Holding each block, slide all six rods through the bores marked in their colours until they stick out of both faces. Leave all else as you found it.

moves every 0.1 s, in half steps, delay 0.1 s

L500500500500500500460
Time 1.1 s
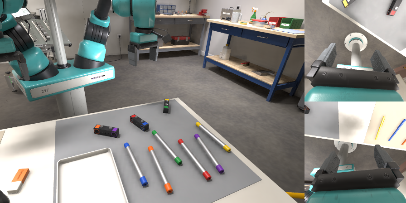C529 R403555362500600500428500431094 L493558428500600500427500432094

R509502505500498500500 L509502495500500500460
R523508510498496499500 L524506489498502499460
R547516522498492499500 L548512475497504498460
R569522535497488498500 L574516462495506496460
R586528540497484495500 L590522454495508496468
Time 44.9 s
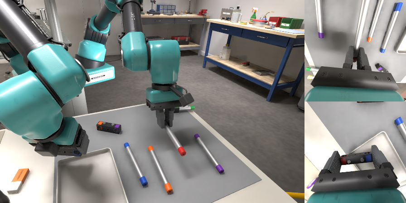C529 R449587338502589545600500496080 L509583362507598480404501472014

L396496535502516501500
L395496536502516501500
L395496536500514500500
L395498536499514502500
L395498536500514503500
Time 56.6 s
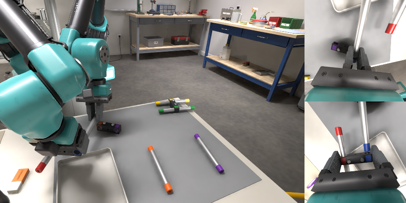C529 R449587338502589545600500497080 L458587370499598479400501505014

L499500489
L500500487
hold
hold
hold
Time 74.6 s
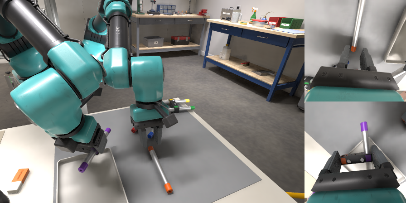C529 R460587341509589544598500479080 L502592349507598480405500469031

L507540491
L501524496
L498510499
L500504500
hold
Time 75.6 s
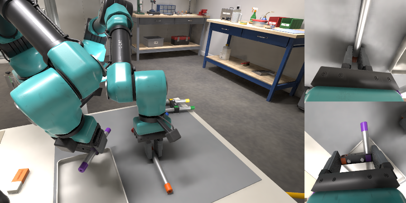C529 R460587341509589544598500479080 L504600347507598480405500469015

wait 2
L500498500
L500486500
L498470503500502500500
L484448513500506500500
L472432526500510500500
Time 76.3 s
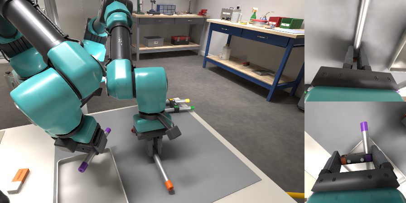C529 R460587341509589544598500479080 L504597347507598480405500469014

L454438545500516500500
L439456561502522501500
L431472565502524501500
L427482570502526501500
L427492572500526500500
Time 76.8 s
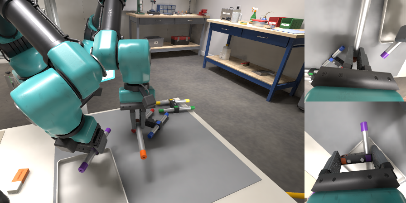C529 R460587341509589544598500479080 L490583360504598479401501485014

L427496570500526500500
L424496567502528501500
L420496559502528501500
L425498533500524500500
L435502505500520500500
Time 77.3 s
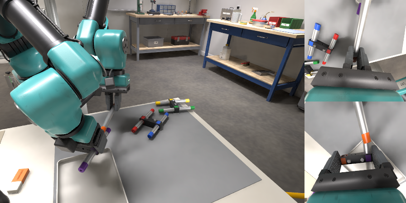C529 R460587341509589544598500479080 L469581379499598479401501511014

L457504486
L483502479502504501500
L496500486
L499500494500500500500
hold
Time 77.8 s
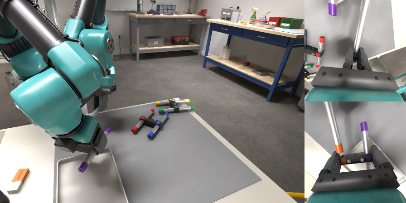C529 R460587341509589544598500479080 L460582377496598480402500521014

L500500500
hold
hold
hold
L500510497
L501520496497502500500
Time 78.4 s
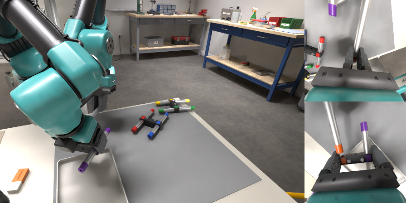C529 R460587341509589544598500479080 L460582377497598480402501520014

L499522494
L499516494500500500500
L499512492
L499506492
L498502493
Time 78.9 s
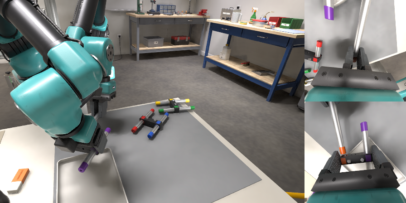C529 R460587341509589544598500479080 L460587375496598479402501521014

L498500493
L496500489
L497500488
L499500492
L500500497
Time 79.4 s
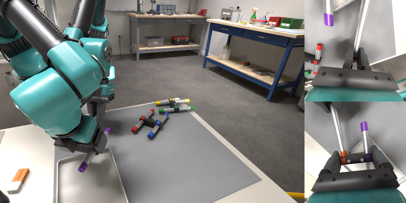C529 R460587341509589544598500479080 L459587372496598479402501521014

hold
hold
L499500492
L495500483
L493500479
L495500481
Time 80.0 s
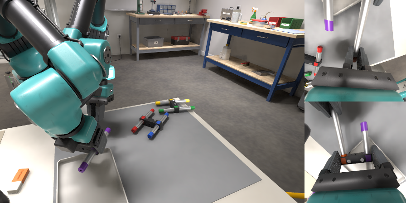C529 R460587341509589544598500479080 L458587370496598480402501521014

L498500486
L499500494
hold
hold
L497498488
L494498472
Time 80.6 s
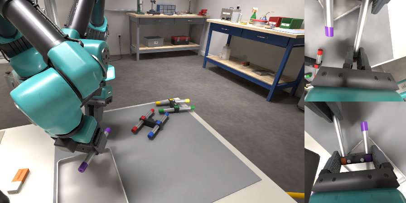C529 R460587341509589544598500480080 L458587368496598479402501521014

L489500453
L487500439
L488500447
L493500464500500500500
L495500481
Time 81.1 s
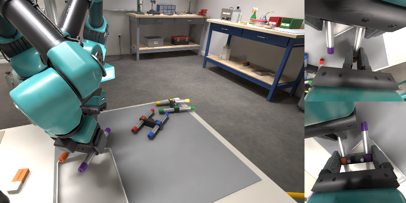C529 R460587341509589544598500480080 L456587357496598480402501521014

hold
hold
hold
L500500500500500500526
hold
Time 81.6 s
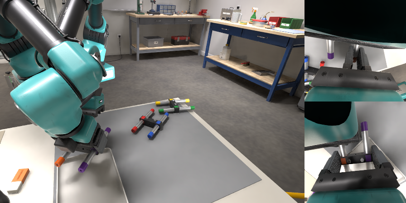C529 R460587341509589544598500479080 L455587354496598480402501521014

hold
hold
hold
hold
L502498501
L501490508
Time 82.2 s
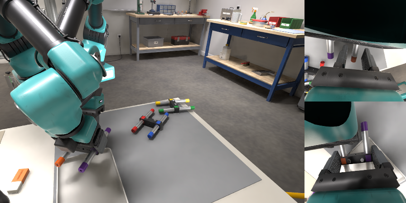C529 R460587341509589544598500479080 L455587354496598480402501521040

L505480519
L512466540
R500498503 L518456561
R503498512 L523454574
R508498529 L527460582
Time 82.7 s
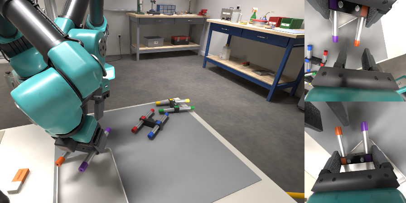C529 R460587342509589544598500479080 L458578365496598480402501521040

R512498556 L530462588
R517498578 L530466588
R519496592 L528468586
R520496597 L528470586
R518496596500502500500 L526474577
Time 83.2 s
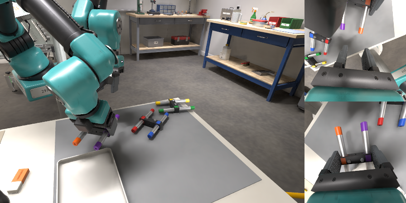C529 R464586361509589544598500479080 L466569389496598480402501521040

R519502595 L523476567
R517520578 L515484548
R512538558 L510492529
R505546532 L504496511
R503546512
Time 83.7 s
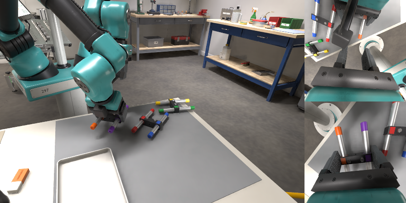C529 R468592382510589544598500478080 L471564402496598480402501521040

R500534500
R500520500
hold
R500502500
hold
hold
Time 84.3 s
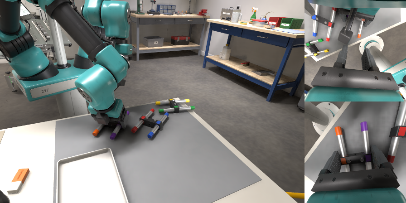C529 R469599383510589544598500478080 L471564402496598480402501521040

R500502500500500500514
hold
hold
hold
R500494500
R500488500
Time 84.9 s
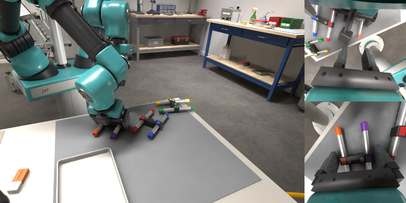C529 R469599383510589544598500478094 L471564402496598480402501521040

R500474500
R500456500
R495436503
R485420509
R476414517
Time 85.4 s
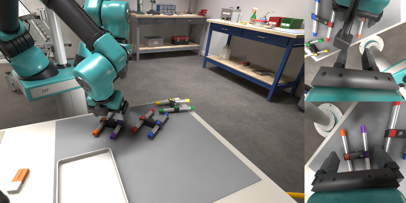C529 R468589383510589544598500478094 L471564402496598480402501521040

R469418524
R467434522
R478458515
R488478508
R495490503
